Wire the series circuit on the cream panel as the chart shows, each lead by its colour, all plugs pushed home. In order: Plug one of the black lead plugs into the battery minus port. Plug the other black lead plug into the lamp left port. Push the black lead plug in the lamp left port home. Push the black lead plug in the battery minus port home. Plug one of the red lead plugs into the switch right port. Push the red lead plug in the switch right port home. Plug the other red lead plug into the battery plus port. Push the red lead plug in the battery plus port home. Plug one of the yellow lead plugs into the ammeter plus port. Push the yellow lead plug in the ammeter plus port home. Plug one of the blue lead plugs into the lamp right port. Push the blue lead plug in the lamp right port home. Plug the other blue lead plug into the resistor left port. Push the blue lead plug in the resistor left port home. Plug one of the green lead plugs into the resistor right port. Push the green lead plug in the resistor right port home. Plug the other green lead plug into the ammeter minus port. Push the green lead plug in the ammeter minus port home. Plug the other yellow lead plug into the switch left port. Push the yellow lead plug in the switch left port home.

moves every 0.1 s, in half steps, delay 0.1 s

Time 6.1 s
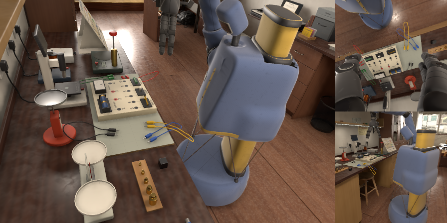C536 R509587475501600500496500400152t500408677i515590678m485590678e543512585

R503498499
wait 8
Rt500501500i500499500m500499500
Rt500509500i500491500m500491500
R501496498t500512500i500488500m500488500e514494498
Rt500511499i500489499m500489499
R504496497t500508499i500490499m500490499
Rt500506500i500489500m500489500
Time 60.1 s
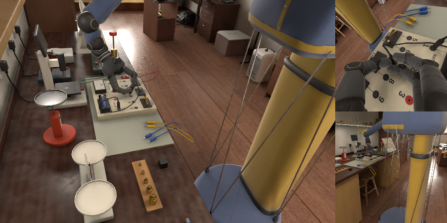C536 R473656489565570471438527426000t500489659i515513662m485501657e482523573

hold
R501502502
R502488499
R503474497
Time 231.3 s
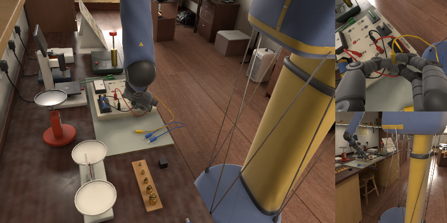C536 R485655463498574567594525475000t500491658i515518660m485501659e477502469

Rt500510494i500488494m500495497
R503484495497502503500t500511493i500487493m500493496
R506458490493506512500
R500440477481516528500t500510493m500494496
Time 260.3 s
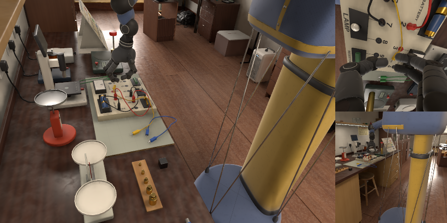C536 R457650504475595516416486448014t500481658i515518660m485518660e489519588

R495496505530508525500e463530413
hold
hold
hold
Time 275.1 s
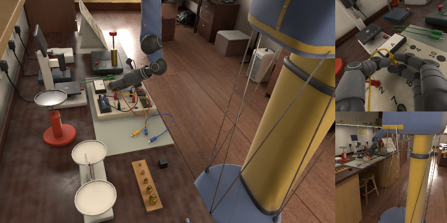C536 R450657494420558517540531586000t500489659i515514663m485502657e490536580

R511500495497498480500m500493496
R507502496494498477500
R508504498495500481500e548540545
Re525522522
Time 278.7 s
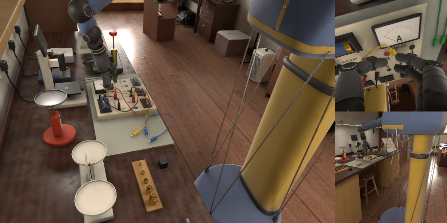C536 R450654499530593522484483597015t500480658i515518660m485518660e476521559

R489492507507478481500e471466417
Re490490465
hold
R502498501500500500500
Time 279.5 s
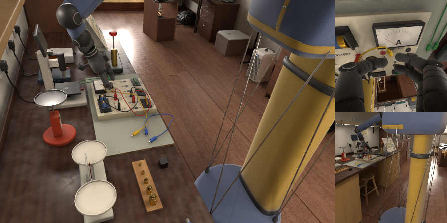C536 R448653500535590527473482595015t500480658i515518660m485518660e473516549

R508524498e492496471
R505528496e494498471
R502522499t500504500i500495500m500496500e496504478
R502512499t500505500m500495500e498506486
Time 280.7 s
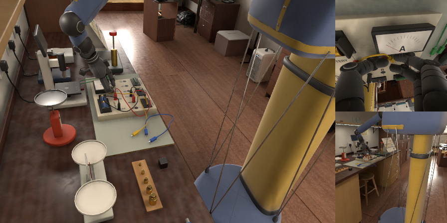C536 R449660500535590527473482595005t500482658i515514660m485505660e472515545

Rt500511495i500491496m500494496
Rt500516491i500487493m500491493
Rt500513493i500488494m500492495
R502490499t500512494i500486493m500494497
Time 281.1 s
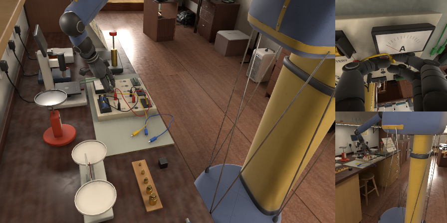C536 R449660500535590527473482595000t500488656i515514660m485500656e472515545

R504484499t500509495i500488494m500496498e495482491
R506474500i500487494e490468488
R507468502t500510495m500496498e493468496
R507478502
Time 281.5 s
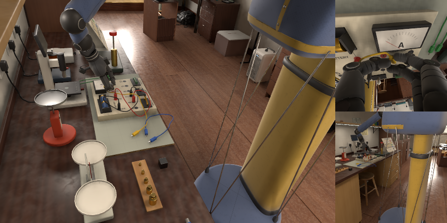C536 R449656500535590527473482595000t500488657i515514661m485500657e471509545

R504490501
hold
R502496499
R502496499499502502500
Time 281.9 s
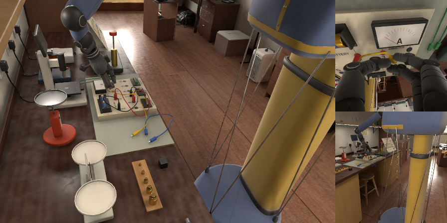C536 R449655500535590527473482595000t500489657i515514661m485500657e471508546

R506492498489510513500e508484550
R510488497478520527500e524472610
R512482497475528538500t500511494i500485493m500494497e539478641
R511482495474530542500t500512492i500484492m500493496
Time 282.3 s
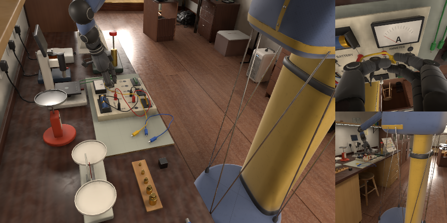C536 R450654500522597514487489599000t500489657i515514661m485500657e475504564

R512482490475532546500t500514491i500483491m500492495
R511484489478534550500
R511488487481534551500t500515490i500482490m500492495
R511492487485534550500
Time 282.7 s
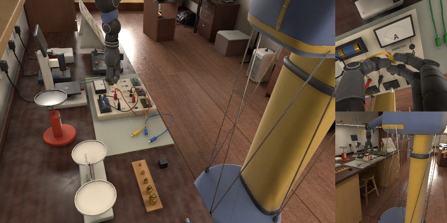C536 R450651498489599498511503599000t500489658i515514661m485499657e485505586

R511494487487534551500
R509498487492534552500e518538522
R508502490496534553500e506548498
R508506490498534552500e496558472
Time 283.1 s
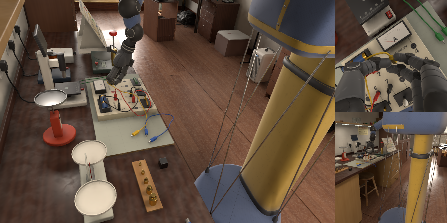C536 R450651496454589500531516594000t500489658i515514661m485498657e488512590

R508512490501530549500e493572458
R506516490503526543500
R504514493504518530500
R505504496502510516500
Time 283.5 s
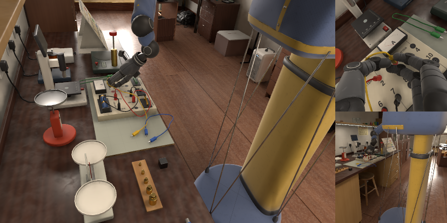C536 R450654494433573511541525587000t500489658i515514661m485498657e488527583

hold
hold
R503498497
R501498498501500502500
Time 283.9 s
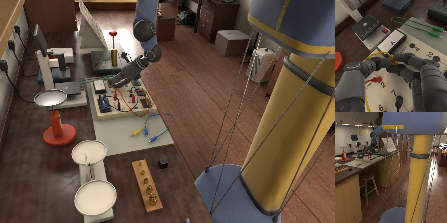C536 R451654494431571512542526587000t500489658i515514661m485498657e488529582

R501498496
R494500493
R490502492
R493502496
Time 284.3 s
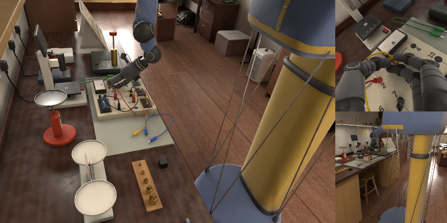C536 R449655494430571512542527587000t500489658i515514661m485498657e487529581

R499502498
R504502499
R504502499
R504504499
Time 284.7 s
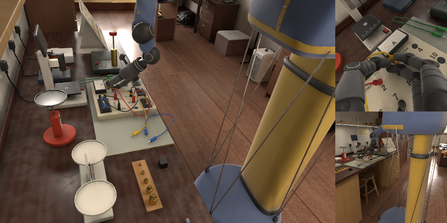C536 R449656494430571512542527587000t500489658i515514661m485498657e487528580

R503504497
R503502497
hold
R504500499
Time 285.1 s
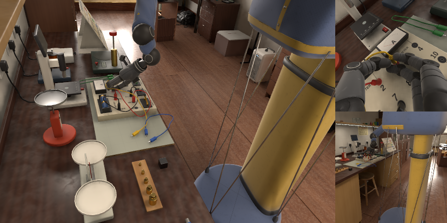C536 R449657494430571512542527587000t500489658i515514661m485498657e487528580

R504500499
R506500498
R508500500
R511500501
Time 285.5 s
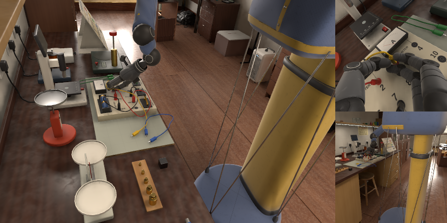C536 R449657494430571512542527587000t500489658i515514661m485498657e487529580

R511500501
R509504502
R506506500
hold
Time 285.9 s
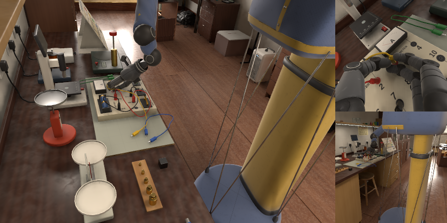C536 R450658494430570512541527587000t500489658i515514661m485498657e487528579

hold
R506500498
hold
Rt500514491i500483491m500493495
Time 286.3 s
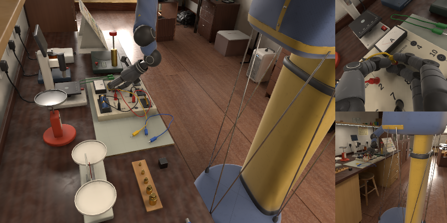C536 R450658494430570512542527587000t500489658i515514661m485498657e487528579

Rt500509494i500488493m500500498
Rt500499499i500498497m500512502
Rt500492501i500504498m500517502
Rt500491502i500505499m500517503
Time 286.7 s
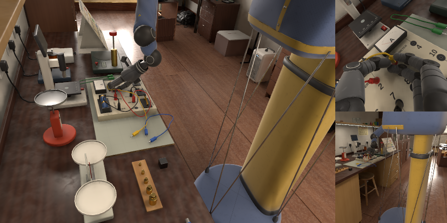C536 R450658494430571512542527587002t500486658i515515660m485507658e487529579

Rt500492501
Ri500502500m500510502
Rt500497500m500509502
R504498499500498494500m500509503
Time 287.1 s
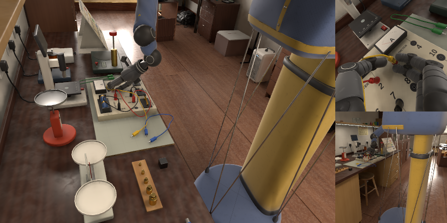C536 R450658494430571512542526587015t500479658i515518660m485515658e487529579

R504492499502494470500m500508503
R504484499502490446500t500500501m500508503e521490544
R501476502500486434500m500502501e524488547
R501478502498484432500t500501500m500497499
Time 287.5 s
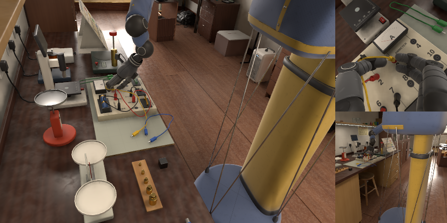C536 R452657495455589509542512590019t500479659i515518660m485523661e490527586

R499480502494482433500m500495499
R498480501492482432500t500501500
R500482500492486450500
R501486498495494474500
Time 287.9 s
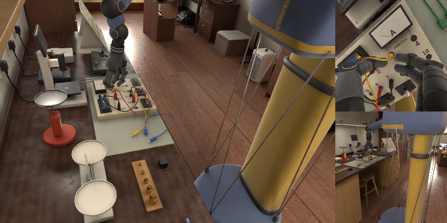C536 R452654495496600501534500594015t500480659i515518660m485518660e488521587

hold
hold
hold
R499498498
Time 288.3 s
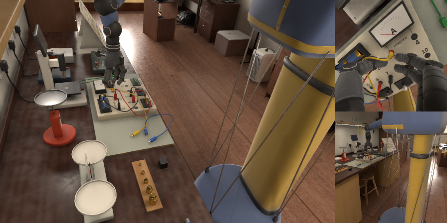C536 R453654495500600500534500594015t500480659i515518660m485518660e488521587

hold
hold
hold
hold
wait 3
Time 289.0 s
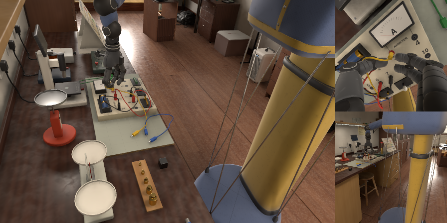C536 R452654495500600500534500594015t500480659i515518660m485518660e488521586

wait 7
Rt500500499
hold
hold
hold
Rt500500501
hold
hold
hold
Rt500499500
hold
hold
hold
R501496496500524500500
R500496492500548500500
R499498490500560500500
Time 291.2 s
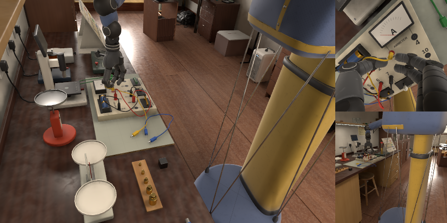C536 R452654495500600500544500590015t500480658i515518660m485518660e488522586

R500498492500556500500t500504500i500496500m500496500
R498496494500536500500t500505500i500495500m500495500
Rm500495500
Rt500503500i500495500m500495500
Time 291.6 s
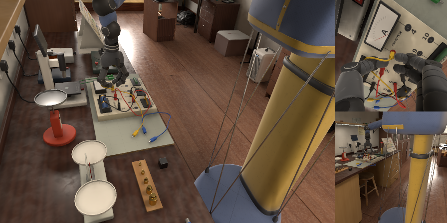C536 R452654493500600501570500571007t500485658i515515660m485514660e489525586

Rt500503500i500495500m500495500
Rt500503500i500495500m500495500
Rt500504500i500501500m500495500
Rt500504500i500501500m500495500
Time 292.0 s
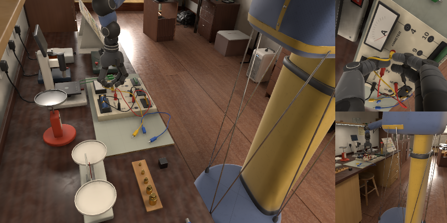C536 R452654494500600501570500571000t500488658i515510660m485509660e489524586

R502498499t500504500m500495500
R501498502t500504500m500496500
R501500504t500504500
R501504504t500505500
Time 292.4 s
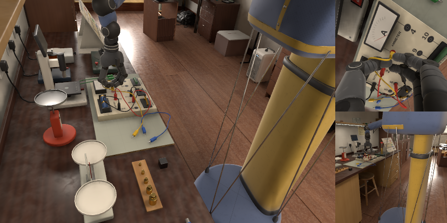C536 R452654494500600501570500571000t500492659i515512660m485505661e489524586

R502508501t500505496i500494497m500494496
R502512499t500503497i500495498m500495497
R502514499t500501499m500496498
R502516499t500501500i500497500
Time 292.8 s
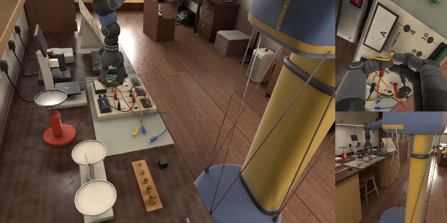C536 R452654494500600501570500571000t500493657i515512658m485504660e489525586

R502518499
R502518499
hold
hold
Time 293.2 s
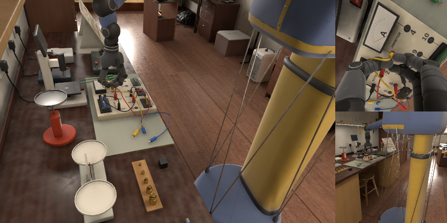C536 R451655494499600501570500571000t500493656i515512657m485504660e489525585

R502518501
hold
R504520501
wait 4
R508512500
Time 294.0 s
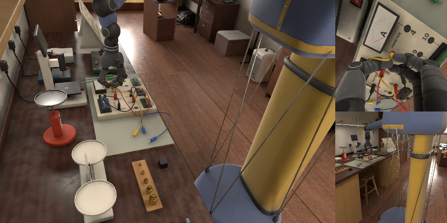C536 R451655494499600501570500571000t500493656i515512657m485504660e489525585

R513506501
hold
R508510500
R506512498
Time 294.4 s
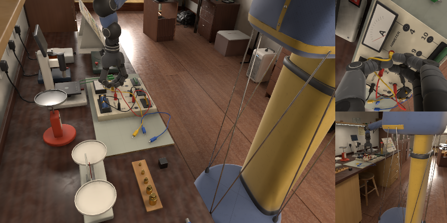C536 R452655494499600501570500571000t500493656i515511658m485504660e489525586

R506514498
Rt500503500i500497501m500496498
Ri500497500
Rt500504499i500496500
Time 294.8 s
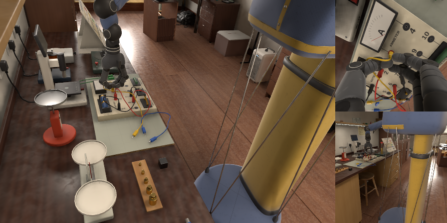C536 R453656494500600501570500571000t500493657i515511658m485504660e489526586

R502506499i500496499m500495497
Rt500505498
R502504499i500495499m500494497
R502500499
R502496499t500504498i500496499m500496497
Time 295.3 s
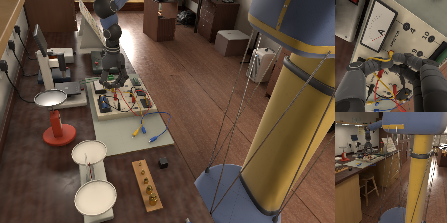C536 R453656494500600501570500571000t500493657i515510658m485503660e489526586

R502494499t500497500i500501500m500504499
R503490497t500492501i500505501m500510500
R507484494t500484501i500512501m500516500
R510476491t500491502i500505501m500510501
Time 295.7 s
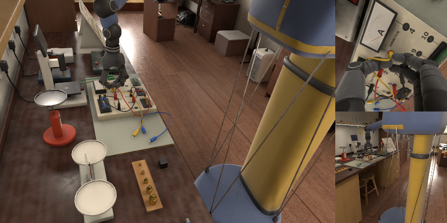C536 R453655494500600501570500571000t500488657i515513659m485509659e489525586

R517472485t500487501i500510501m500513501
R521464480t500493500i500504500m500506500e493484498
R525452477500500500500t500487501i500512500m500512500e491476496
R524436475499508502500t500505500i500496500m500496500
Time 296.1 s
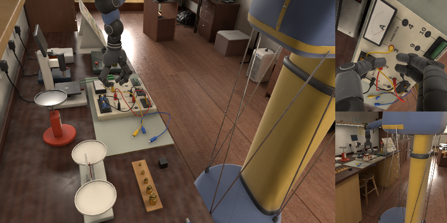C536 R456649491499600500570500571025t500475658i515522660m485522660e488522586

R525422470495522504500
R537430454490538507500
R555452429486554508500
R568478409480566510500i500499500
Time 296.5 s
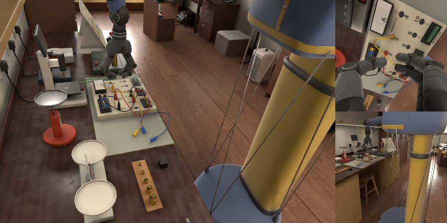C536 R462635483494600496583507556016t500480659i515518660m485518660e488519587

R570492402475574509500
R571498404471576506500e505548480
R568500409468574505500e506550478
R565500413466574503500e510556476
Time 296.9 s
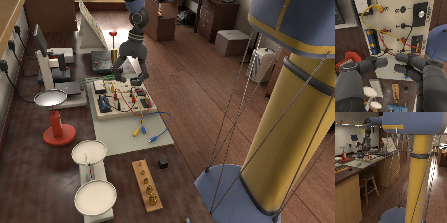C536 R476633463483597484598518504015t500481659i515518660m485518660e488529582

R565500413463574500500e513562478
R565500413460572499500
R567502411459570495500
R565516413457568493500
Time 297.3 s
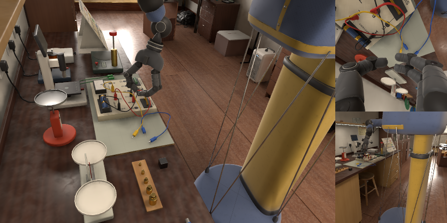C536 R488634445470591472585512450015t500481659i515518660m485518660e490543574

R560538415456564491500
R552556432461554492500e566602515
R536562457467540495500e567576533
R522562473474532495500e559554542
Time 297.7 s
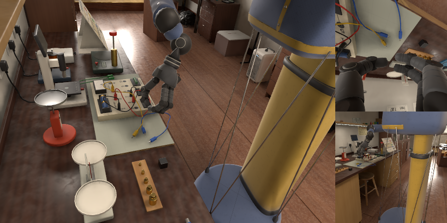C536 R499642428461584463556489418015t500481659i515518660m485518660e500563571

R516560481479522498500e546538533
R512556482483516498500e530524519
R509540489
hold
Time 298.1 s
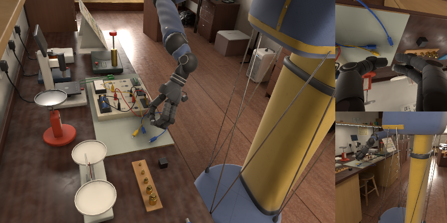C536 R503655424458581459542477412015t500481659i515518660m485518660e507570573

R500502500
hold
hold
hold
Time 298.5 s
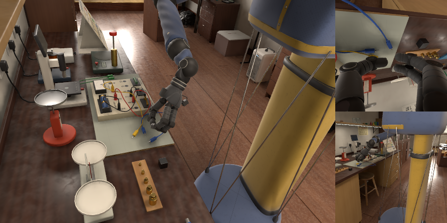C536 R503656424457580458542476413015t500481659i515518660m485518660e507570574

R504520499
R506542500498498501500
R508552498
R503546497498498501500
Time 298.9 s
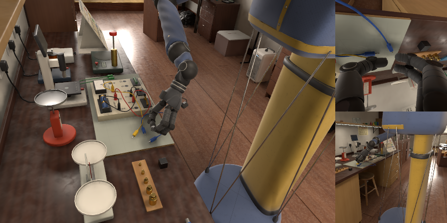C536 R503662424458580457543476413015t500481659i515518660m485518660e508571574

R500536494e498504494
R496526493500498500500t500504500i500496500m500496500
R498512494i500495500m500495500
Rt500504500i500495500m500495500
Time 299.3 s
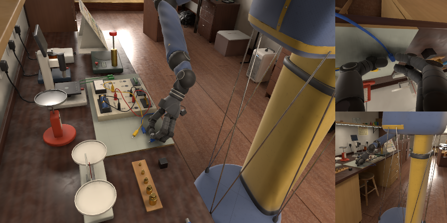C536 R503669423458580456544475414011t500482659i515517660m485516660e508572572

Rt500504500i500495500m500495500
Rt500504500i500495500m500495500
Rt500504500i500494500m500495500
Rt500499500i500499500m500499500
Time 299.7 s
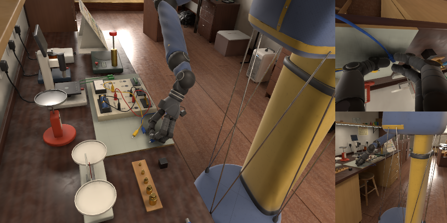C536 R503668423459580456544475414003t500487659i515515661m485510660e508572572

Rt500504496i500494496m500496497
Rt500510492i500489493m500492494
Rt500516490i500484492m500488493
Rt500515491
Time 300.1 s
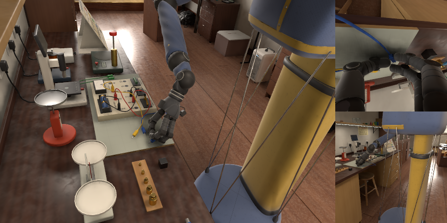C536 R503669423459580456544475414000t500488657i515516660m485504656e508572572

R502494499
R501486498i500481490
R501474498t500513492i500481490
R504464499t500509495i500484492m500498499
